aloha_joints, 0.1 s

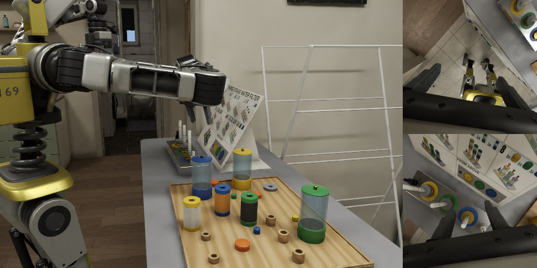R joints 78 46 -76 108 -113 82 47, 506 -168 175, 39 9 -92, 23 -97 1, 57. L joints 135 50 -100 118 127 -98 68, 320 180 361, 0 0 -100, 0 -100 0, 110. Torso joints 478. Base. Camera -294 -958 414, 69 68 -25, 70 -71 0
[2.354, 0.868, -1.749, 2.053, 2.212, -1.717, 1.188, 1.00, 1.360, 0.805, -1.321, 1.882, -1.980, 1.432, 0.819, 0.52, 0.478, 0.000, 0.000, 0.000]

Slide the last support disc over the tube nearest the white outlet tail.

[2.354, 0.867, -1.749, 2.052, 2.212, -1.717, 1.188, 1.00, 1.325, 0.980, -1.288, 1.891, -1.894, 1.343, 0.560, 0.52, 0.478, 0.000, 0.000, 0.000]
